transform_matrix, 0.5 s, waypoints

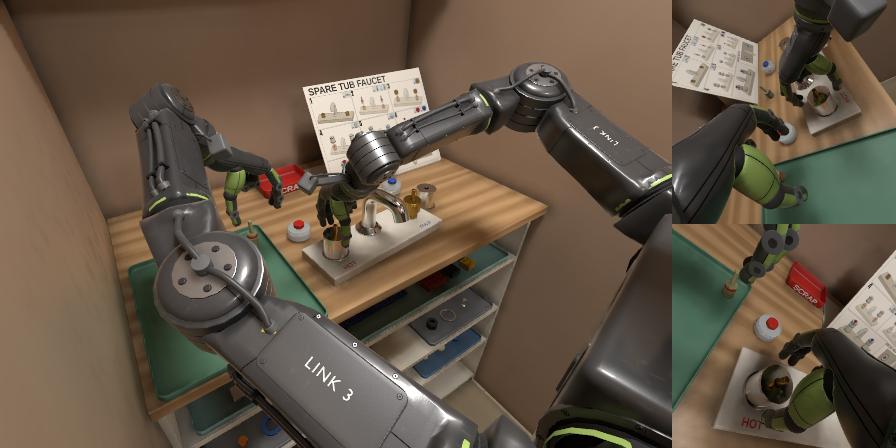R 537 -41 86, 0 0 -100, 96 -29 0, 66, tips 15 6 124, 24 87 125, 6 87 125, -10 40 59, -22 40 53. L 608 88 161, -1 -1 -100, -5 100 -1, 68, tips 15 -5 124, 24 -88 126, 6 -89 125, -10 -40 66, -21 -39 59. Base. Camera 111 354 505, 60 -56 -57, -69 -72 -1
right matrix: 0.293 0.956 -0.002 0.537 0.956 -0.293 -0.003 -0.041 -0.003 -0.001 -1.000 0.086; gripper: 0.066; thumb: 0.015 0.006 0.124; index: 0.024 0.087 0.125; middle: 0.006 0.087 0.125; ring: -0.010 0.040 0.059; little: -0.022 0.040 0.053
left matrix: -0.999 -0.045 -0.013 0.608 -0.045 0.999 -0.007 0.088 0.013 -0.007 -1.000 0.161; gripper: 0.068; thumb: 0.015 -0.005 0.124; index: 0.024 -0.088 0.126; middle: 0.006 -0.089 0.125; ring: -0.010 -0.040 0.066; little: -0.021 -0.039 0.059
base: 0.000 0.000 0.000

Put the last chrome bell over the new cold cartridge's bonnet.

right matrix: 0.338 0.941 -0.001 0.539 0.941 -0.338 -0.002 -0.116 -0.002 -0.001 -1.000 0.159; middle: 0.006 0.088 0.125; ring: -0.010 0.040 0.066; little: -0.021 0.039 0.058
left matrix: -0.999 -0.046 -0.013 0.608 -0.046 0.999 -0.007 0.088 0.013 -0.007 -1.000 0.161; gripper: 0.069; thumb: 0.016 -0.005 0.124; ring: -0.010 -0.040 0.065; little: -0.022 -0.040 0.059
